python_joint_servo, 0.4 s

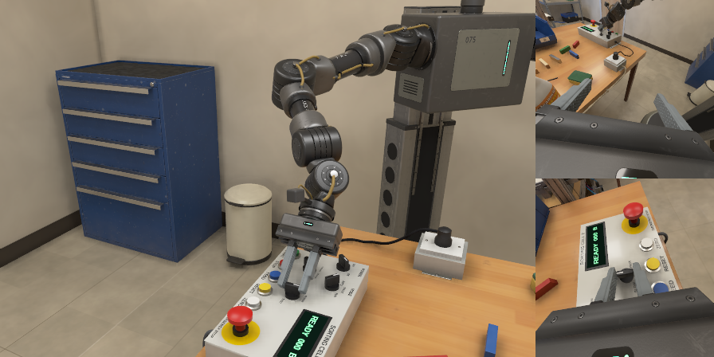R joints 60 74 -81 73 -27 -33 -60, 567 -765 840, 54 -54 -64, -71 -71 0, 29. L joints 77 29 -76 85 -48 36 -132, 545 8 998, -23 -89 -40, -96 28 -8, 110. Torso joints 693. Camera 1193 -1025 1310, -88 30 -37, 33 95 -1
right.servo_j([1.054, 1.292, -1.415, 1.272, -0.476, -0.573, -1.054])
right.gripper.move(0.029)
left.servo_j([1.346, 0.506, -1.322, 1.492, -0.838, 0.634, -2.299])
left.gripper.move(0.110)
torso.move(0.693)

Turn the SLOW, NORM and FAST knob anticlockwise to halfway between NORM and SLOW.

right.servo_j([1.049, 1.307, -1.421, 1.276, -0.446, -0.532, -1.093])
right.gripper.move(0.000)
left.servo_j([1.346, 0.506, -1.321, 1.493, -0.838, 0.633, -2.298])
